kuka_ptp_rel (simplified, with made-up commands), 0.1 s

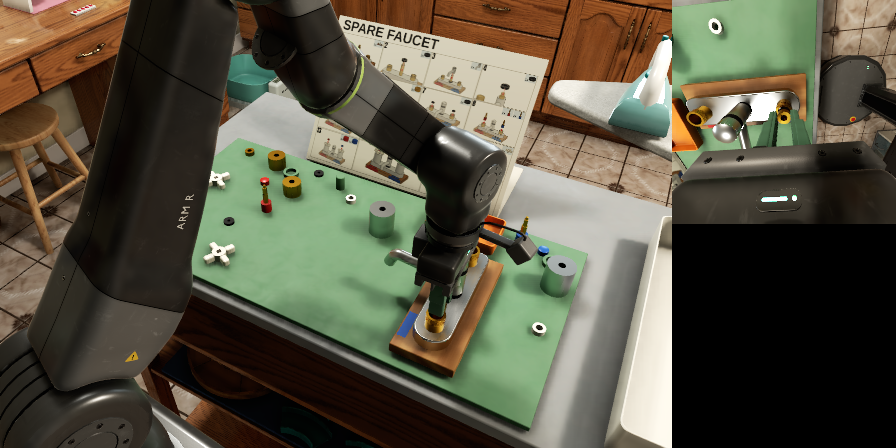R joints 17 38 95 0 46 69, 479 -192 111, 0 0 -100, -100 -7 0, 18. Torso joints 491. Base. Camera -39 -360 715, 63 41 -66, 55 -84 0

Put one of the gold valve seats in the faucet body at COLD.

PTP_REL {A1 -0.14, A2 -0.06, A3 0.10, A4 0.00, A5 -0.04, A6 0.14}
GRIP(0.0)
